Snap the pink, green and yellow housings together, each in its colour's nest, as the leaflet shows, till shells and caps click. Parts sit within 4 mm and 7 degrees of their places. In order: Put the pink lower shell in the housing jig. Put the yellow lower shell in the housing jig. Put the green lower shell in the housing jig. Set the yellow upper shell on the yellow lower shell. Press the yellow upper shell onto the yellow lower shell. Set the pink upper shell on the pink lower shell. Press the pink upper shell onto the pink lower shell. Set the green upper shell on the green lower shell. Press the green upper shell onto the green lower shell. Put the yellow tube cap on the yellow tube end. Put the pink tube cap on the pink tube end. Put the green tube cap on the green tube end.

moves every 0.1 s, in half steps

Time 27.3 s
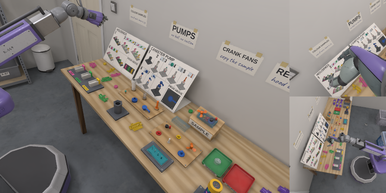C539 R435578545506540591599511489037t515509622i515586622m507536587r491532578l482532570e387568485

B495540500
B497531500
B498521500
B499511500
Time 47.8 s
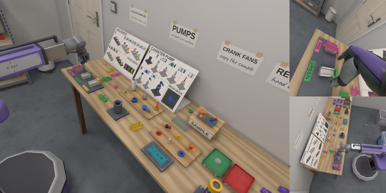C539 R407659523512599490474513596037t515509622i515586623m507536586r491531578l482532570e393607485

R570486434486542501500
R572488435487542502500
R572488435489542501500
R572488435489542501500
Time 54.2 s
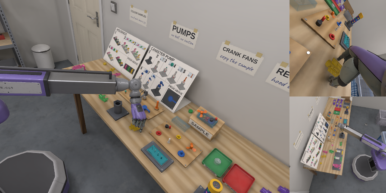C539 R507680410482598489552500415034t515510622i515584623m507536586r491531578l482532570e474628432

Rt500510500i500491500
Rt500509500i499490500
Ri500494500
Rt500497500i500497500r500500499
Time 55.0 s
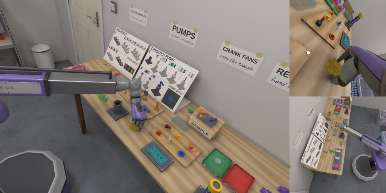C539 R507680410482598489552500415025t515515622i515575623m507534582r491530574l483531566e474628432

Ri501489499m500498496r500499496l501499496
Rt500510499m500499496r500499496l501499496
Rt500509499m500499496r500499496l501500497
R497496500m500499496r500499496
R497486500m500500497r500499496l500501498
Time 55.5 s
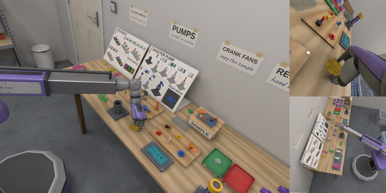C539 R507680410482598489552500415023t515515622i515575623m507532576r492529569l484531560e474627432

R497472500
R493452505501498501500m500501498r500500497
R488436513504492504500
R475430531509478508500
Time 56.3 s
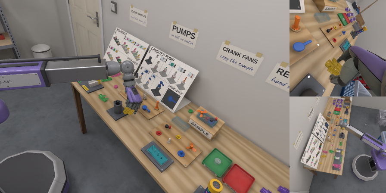C539 R497658422474596491575514435024t515515622i515574623m507533573r492529567l483531559e463607435

R456460549512458514500
R457466548512458511500
R456472546510458509500
R457476545510458509500
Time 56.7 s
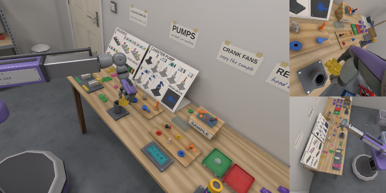C539 R488651432470595490589524462024t515515622i515574623m507533573r492529567l483531559e454599437

R457480545509458508500
R460484545507458507500
R458488543506458508500
R461490540506458508500
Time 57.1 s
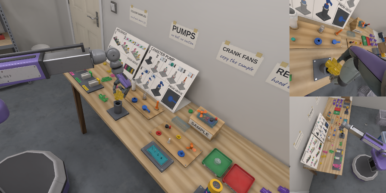C539 R479649441468594484595531491024t515515622i515574623m507533573r492529567l483531559e446596439

R461492540506458505500
R461496540506456505500
R461500537506456505500
R462500536504458504500
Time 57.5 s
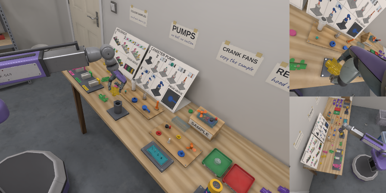C539 R472648449471593478592534522024t515515622i515574623m507533573r492529567l483531559e439595441

R464502537504458504500
R464504537504456504500
R464506537504456504500
R464506534506458503500
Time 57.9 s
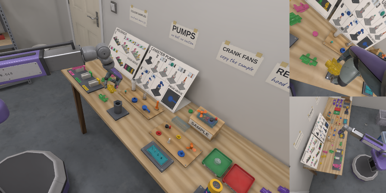C539 R464649456477593472579535550024t515515622i515574623m507533573r492529567l483531559e433595444

R464506534506458503500
R462508536506456503500
R465508536504456501500
R466510534504458501500
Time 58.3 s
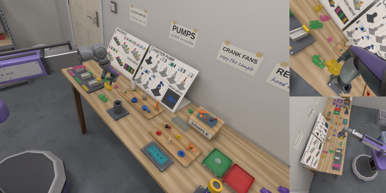C539 R457651464486594469560533573024t515515622i515574623m507533573r492529567l483531559e429597446

R465510533506458503500
R464510534506456503500
R464510534507456501500
R465512533507458501500
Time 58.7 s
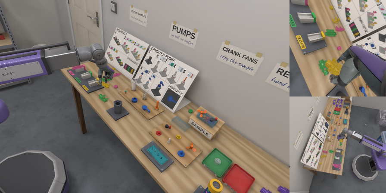C539 R450654471495595469534531589024t515515622i515574623m507533573r492529567l483531559e425599449

R465512533507458501500
R465512533508458500500
R465512533508456500500
R465512533508456500500
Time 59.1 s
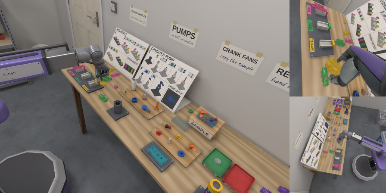C539 R444656478504596474505526596024t515515622i515574623m507533573r492529567l483531559e422602452

R464512534511458499500
R464512534513458501500
R462512533513458501500
R462512533514458499500
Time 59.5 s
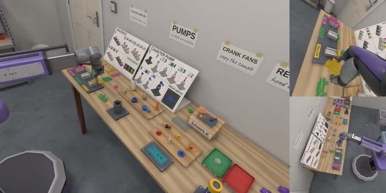C539 R436659486511598484476518595024t515515622i515574623m507533573r492529567l483531559e420605455

R462512533515460498500
R462512536515460498500
R462512536517460496500
R461512535518460498500
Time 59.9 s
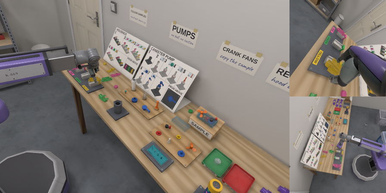C539 R429662494516599499450509586024t515515622i515574623m507533573r492529567l483531559e417609459

R459512533520462499500
R465510530518468498500
R474508523514476496500
R486504512508488500500
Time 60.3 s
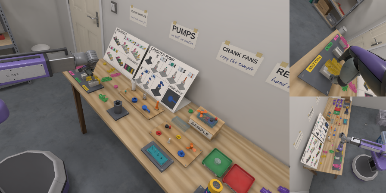C539 R422664500517598514433501574024t515515622i515574623m507533573r492529567l483531559e414613461

hold
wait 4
R500500497
Rt499509499m500500499r500501498
hold
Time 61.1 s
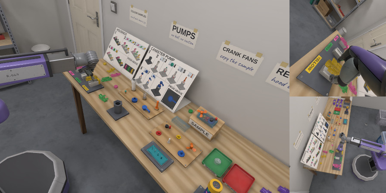C539 R422664500516598514433500574024t514515622i515574623m507533573r492529567l483531559e414614461

R501498499
hold
hold
R499514499500504500500
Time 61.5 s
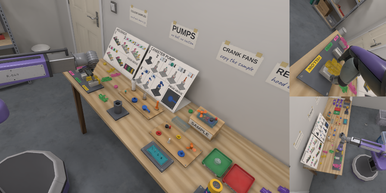C539 R422665500516598514433500574024t513514622i515574623m507533573r492529566l483531559e415614461

R497528497500508500500
R499530499500508500500
R499522499t502510499r500500498
R499516499
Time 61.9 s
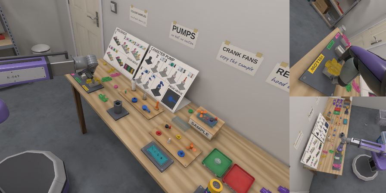C539 R422670500516598514436500577024t514514622i515574623m507533573r492529566l483531559e413619460

R499512499
R500508500
hold
R499500499
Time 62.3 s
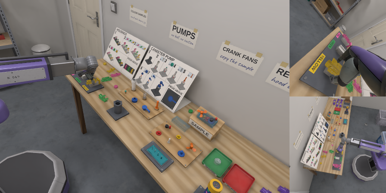C539 R422672500516598514436500577024t514514622i515574623m507533573r492529566l483531559e413620460

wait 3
Rt500505500i500495500r500500499
Rt499500500i501500500r500500501l501500500
Rt500499500i500501500r499500500l500500499
Rr500500499l499500500
Rt501499500i500501500r500500499l500500501
Rt500499500i500501500l500500501
Rt500495500i500505500m500500501r500500501
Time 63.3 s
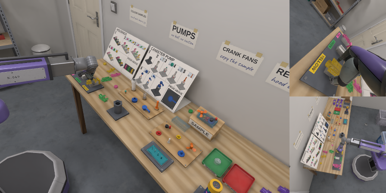C539 R422672500516598514436500577027t514512622i515576623m507533573r492529566l482531559e413620460

Rt501493499i500510499m500501507r500500503l500501504
Rm500502506l500500507
Rt501499500i500504500m499502508r499500503l500500505
Rt500502500m499502508r499500503l501500506
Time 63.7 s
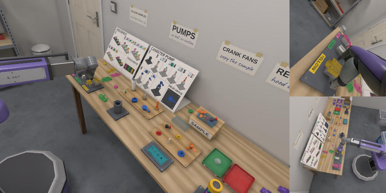C539 R422672500516598514436500577039t515506622i515586623m507534579r492529570l482531564e413620460

Rt500503500r499501503l501500505
Rt500503500r500501503l500501506
Rm500501502r500501503l500501502
Rr500501503l501501502
R500494500r500501503l501501502
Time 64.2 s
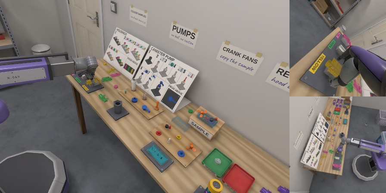C539 R422672500516598514436500577036t515510622i515585623m506536586r492531576l482532569e413620460

R501472501
R507450507
R526440528505504494500
R545446551511508488500t500499500i500501500
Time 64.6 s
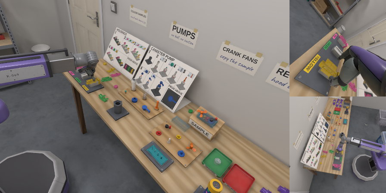C539 R424664502518597515437500577035t515510622i515585623m506536586r492531578l482532571e415614462

R556476566513514482500
R559508569515518481500
R550530555512518484500
R536536538511512488500
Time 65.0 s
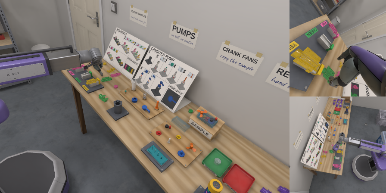C539 R436663516531593520445500584037t515509622i515586623m506536587r492531578l482532571e418614470

R518526519507506493500
hold
hold
R500498497
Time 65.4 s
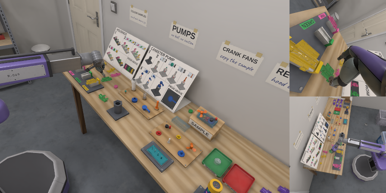C539 R438667519534592522448499585037t515509622i515586623m506536587r492531578l482532571e418618471

hold
R506512503
R515536508
R520552510499500499500
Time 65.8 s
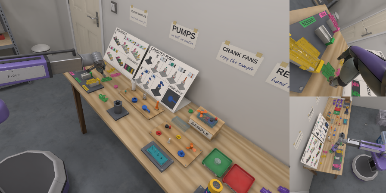C539 R440670519534591522448499585037t515509622i515586623m506536587r492531578l482532571e420621472

R519552509
R515538508
R509526505
R506514503
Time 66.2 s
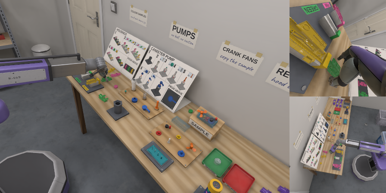C539 R443679521534591521448500585037t515509622i515586623m506536587r492531578l482532571e423628474

R503508500
R503504500
R500502500
hold
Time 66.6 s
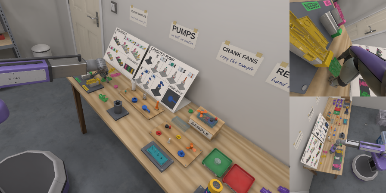C539 R444680522535591521448500585037t515509622i515586623m506536587r492531578l482532571e424629475

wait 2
Rt500503500i499496500
Rt500507500i499492500
Rt501510500i500490500
Rt501509500i500490500
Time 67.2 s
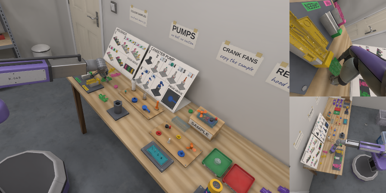C539 R444680522535591521448500585027t514515622i515578623m506536587r492531578l482532571e423629475

Ri500494500
Rt501497500i500497500
Rt501502499i501492499m500499497r500499496l501500497
Rm500498496l502499496
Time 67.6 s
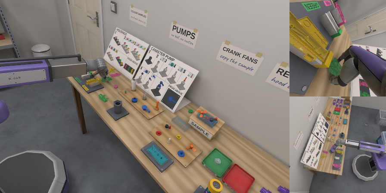C539 R444680522535591521448500585026t514514622i515575623m506536585r492531576l482532569e423629475

Rt501507499i501492500m500498496r500499496
Rm500498496r500499496l502499496
Rt501507499m500498496r500499496l501499496
Rm500499496r500499496l501499496
Rt501506499m501499496r500499496l501500497
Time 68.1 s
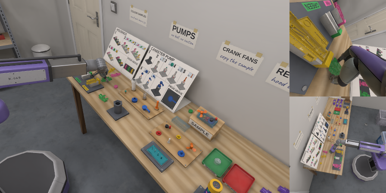C539 R444680522535591521448500585024t515515622i515575623m506533579r492530571l483530563e423629475

R499496499t500502500i500495500r500499496
R499488499m500500498r499500497l500501500
R500478500t500503499m500501500r499501499l500501502
R500460500
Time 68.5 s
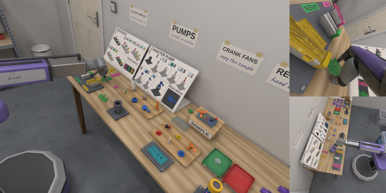C539 R444678522535591521448500585025t515514622i515574623m507533576r492529569l483531561e423627475

R494444503501498499500
R479426508498496496500
R460422512495496493500
R435440503492494490500
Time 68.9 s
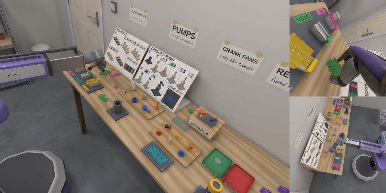C539 R440665523537591520446503584025t515514622i515575623m507533577r492530570l483531562e419616476

R415466493492490490500
R403486485497488494500
R401500484500488500500
R402506490505488507500
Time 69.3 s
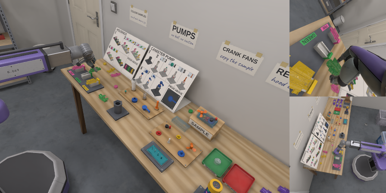C539 R421661521539590521440508580025t515514622i515575623m507533577r492530570l483531562e402612474

R406508496506488511500
R421512501506492511500t500505499i500495499
R442516502505494510500t500506499i500494499r500500498l501500500
R469512499t500506499i501492499m500500498r500500497
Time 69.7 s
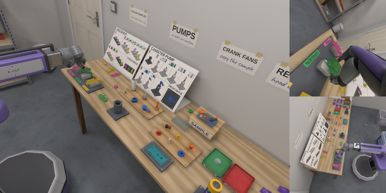C539 R405663521532591526435501576024t515515622i515575623m507533577r492530570l483531562e391615472

R490504499t500505499i501493499l501500499
Rt500506499i501492499r500500497
Rm500499498r500500496l501500499
hold
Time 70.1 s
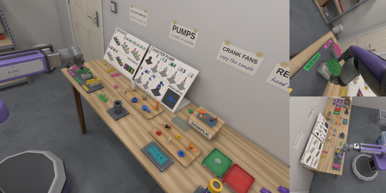C539 R403664521531591527435500576024t515515622i515575623m507533574r492530567l483531560e390616472

R500508497
R499526499501500499500m500500499
R500534500
R500530500
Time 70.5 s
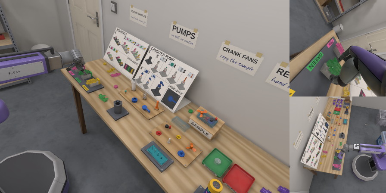C539 R403669521532591527435500576024t515515622i515575623m507533573r492530567l483531559e390619471

R500520500
R499512499
R499508499499500499500
R500506497
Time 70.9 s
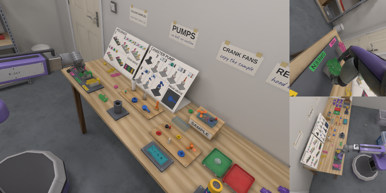C539 R403672522532591527435501576024t515515622i515575623m507533573r492530567l483531559e390622472

hold
hold
R500500500
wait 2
Rt500504500i501494500l501500500
Rt500501500i500498500r500500499l501500500
Rt500499500i500501500r500500501l500500501
Rr500500501l500500501
Rt500499500i500501500r499500500
Rt500499500i500501500r500500499
Rt500497500i500503500
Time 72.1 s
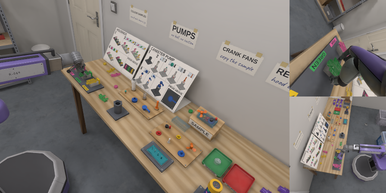C539 R403672522532591527435501576027t514513622i515577623m507533573r492530568l483531559e390622472

Rt500495500i500507500m500501504r500500503l500500502
Rt501497500m499502508r499501506l500500505
Rt501500500i500505500m499502510r499501507l500501508
Rm499502508r499501506
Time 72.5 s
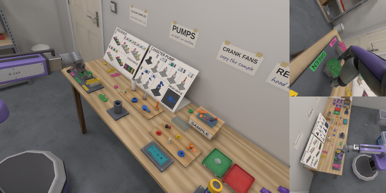C539 R403672522532591527435501576035t515509622i515584623m506534581r492530573l482531564e390622472

Rm500501503r500501503l500501505
Rm500501503r500501502
Rl500501502
Rm500501502r500500501l500501502
Rl500501502
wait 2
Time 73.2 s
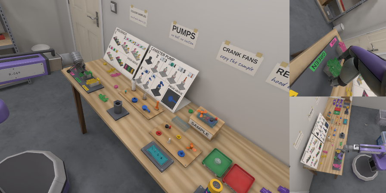C539 R403672522532591527435501576035t515510622i515585623m506536586r491532578l482532570e390622472

R503472500
R510448507501498499500
R535444524503494497500
R563456543504490496500t500501500i500498500
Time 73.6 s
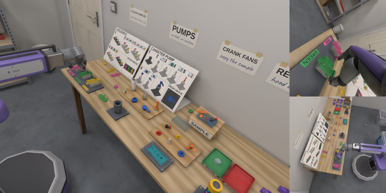C539 R408664525533590528433501574035t515510622i515585623m506536586r491532578l482532570e393616474

R581476557505484494500t500505500i500495500
R587494559507482493500t500508500i500492500
R589508559510482492500t500510500i500490500
R589514559510480492500i500494500
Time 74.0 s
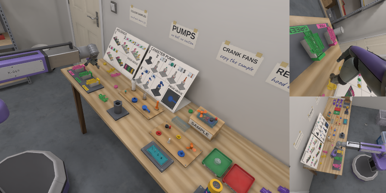C539 R426663538532587537424501565021t515519622i515575623m506536586r491532578l482532570e411615485

R589516559512480492500t500505500i500495500
R584516557512482492500t500504500i500496500
R572514546511486494500t500504500
R557512532510488495500t500502499i500493500
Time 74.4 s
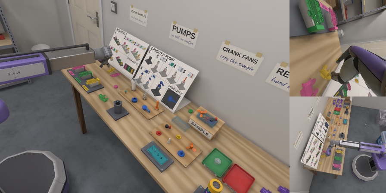C539 R442666549531583547416500555014t515524622i515570623m506536586r491532578l482532570e431620496

R529506515t501514496i502481497m500499497r500499496l501499498
R509502502t500501500i500499500m500500501r500500499l500500501
R499498499i499506501m500500501
Rr500500501
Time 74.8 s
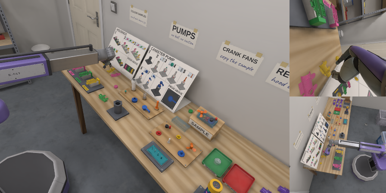C539 R444667551530582549415500553009t515527622i515567623m506536587r491532578l482532570e435622498

hold
hold
R509520514
R517542529499502499500
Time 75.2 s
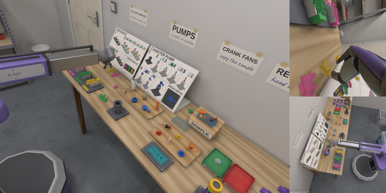C539 R445668552531582549415500553012t515526622i515569623m506536587r491531578l481532571e436624499

R520548532
R514538523
R511528515
R506518511
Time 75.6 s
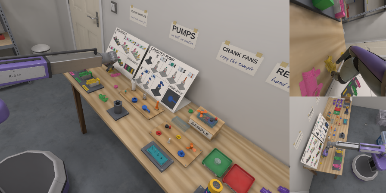C539 R449678558531582548416500554012t515526622i515569623m506536587r491531578l481532571e439631504

R503510506
R501504501
hold
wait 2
Rt500504500i501495499
